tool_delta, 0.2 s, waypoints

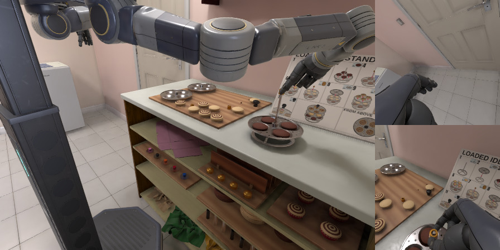R 309 171 609, -44 86 24, 48 0 88, 4, tips 16 33 124, 16 59 125, 7 45 63, -10 43 56, -22 41 51. L -578 63 1188, 0 100 0, -1 0 -100, 96, tips 15 12 123, 21 -106 124, 4 -106 125, -13 -107 122, -28 -104 102. Base. Camera 1230, 0 44 90, 100 1 0

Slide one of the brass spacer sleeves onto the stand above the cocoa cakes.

R489500519500500500497t501511497i502488496m500500500r501499500l501499501 L500499500500500500500 B500500500
